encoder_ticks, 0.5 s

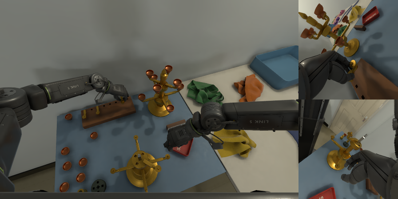R joints 76 56 -112 129 -95 38 140, 294 -100 182, 0 0 -100, -26 97 0, 20, tips 13 23 105, 20 56 105, 5 56 106, -8 34 55, -18 33 50. L joints 67 36 -99 69 -66 34 111, 570 147 108, 14 3 -99, -19 98 1, 7, tips 13 -28 104, 20 -48 106, 5 -47 105, -8 -34 48, -18 -35 43. Torso joints 871. Base. Head 0 54. Camera 128 0 731, 58 0 -82, 0 -100 0
2911,2687,772,3517,969,2482,3636,20,13,23,105,20,56,105,5,56,106,-8,34,55,-18,33,50,2814,2461,921,2830,1300,2440,3307,7,13,-28,104,20,-48,106,5,-47,105,-8,-34,48,-18,-35,43,871,0,0,2048,2049,2667

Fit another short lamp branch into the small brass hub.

2911,2687,772,3517,969,2482,3636,21,13,23,105,20,56,105,5,56,105,-8,34,55,-18,33,50,2873,2522,947,3029,1329,2725,3024,0,13,-39,100,19,-41,104,5,-42,103,-9,-35,47,-18,-35,43,871,0,0,2048,2050,2667
